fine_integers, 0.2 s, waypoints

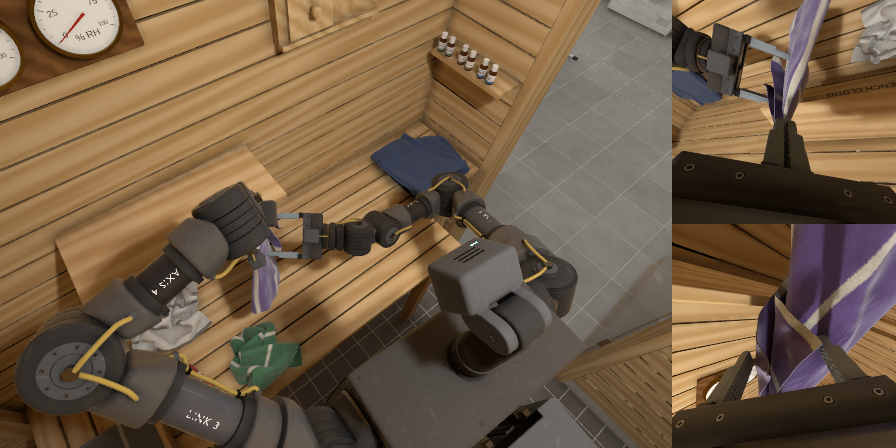R 526 120 381, 54 84 3, -71 48 -51, 81. L 503 158 516, 44 -23 -86, 46 89 0, 3. Base. Camera 51 262 1189, 44 -30 -85, -54 -84 2
52571,11996,38128,-10801,11207,3615,8098,50344,15836,51570,6233,25509,-1708,299,0,0,0

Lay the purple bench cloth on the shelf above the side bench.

52591,12004,38210,-10799,11205,3615,8098,50352,15844,51574,6231,25508,-1709,599,0,0,-6
